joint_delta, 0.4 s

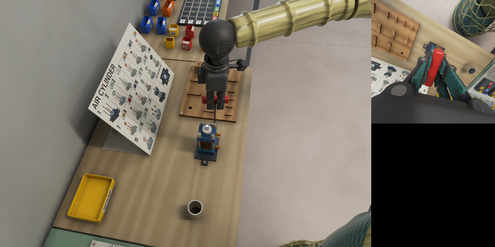R joints 150 41 51 106 -48 -88 19, 633 -204 257, 0 1 -100, -48 88 1, 16. Torso joints 452. Base. Camera 403 275 921, 33 -46 -83, -86 -51 -7

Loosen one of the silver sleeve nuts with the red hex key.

R574444387500565560972484 B500500500
